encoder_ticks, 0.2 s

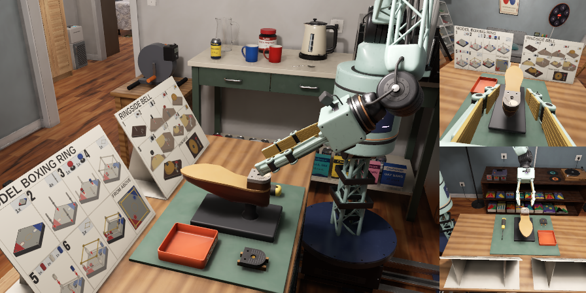R joints 21 53 97 -71 59 -36, 704 -551 1034, -27 -76 -59, -94 34 -1, 76. Torso joints 229. Base. Camera 1602 -733 1505, -90 5 -43, 6 100 1
2287,2646,3153,1240,2716,1642,76,229,0,0,2048

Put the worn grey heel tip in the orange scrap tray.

2289,2648,3148,1248,2717,1634,76,229,0,0,2048
